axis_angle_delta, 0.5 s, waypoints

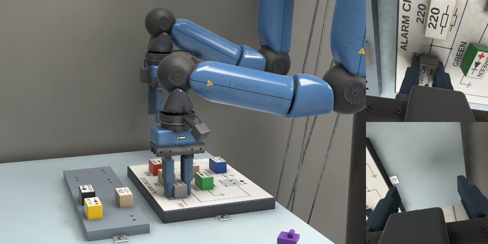R 393 -190 919, 5 0 -100, 0 -100 0, 94. L 416 143 838, 0 0 -100, -100 -9 0, 25. Camera 632 1140 1197, -22 -95 -22, -97 22 0

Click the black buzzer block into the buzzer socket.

right position: 0.0 0.0 0.0
left position: 0.0 0.0 0.8; rotation: 0.35 -0.94 0.01 0.1; gripper: 4.5
